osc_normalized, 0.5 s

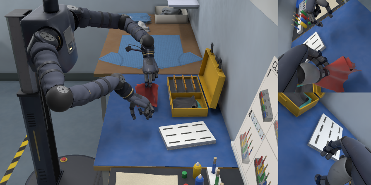R 478 -218 118, -1 0 -100, 98 20 -1, 44, tips 15 18 124, 24 76 125, 6 77 125, -10 40 66, -21 39 59. L 493 35 156, 0 0 -100, -20 98 0, 0, tips 14 -49 124, 23 -64 125, 6 -63 125, -10 -43 56, -22 -42 51. Base. Camera 583 -1496 946, -8 87 -48, 100 8 -1

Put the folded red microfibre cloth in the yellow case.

[0.000, 0.000, 0.000, 0.000, 0.000, 0.000, 0.09, 0.000, 0.000, 0.000, 0.000, 0.000, 0.000, 0.000, 0.000, 0.000, 0.000, 0.000, 0.000, 0.000, 0.000, 0.000, 0.107, 0.032, 0.003, 0.001, 0.006, 0.498, 1.00, 0.000, 0.000, 0.000, 0.000, 0.000, 0.000, 0.000, 0.000, 0.000, 0.000, 0.000, 0.000, 0.000, 0.000, 0.000, 0.000, 0.000, 0.000]
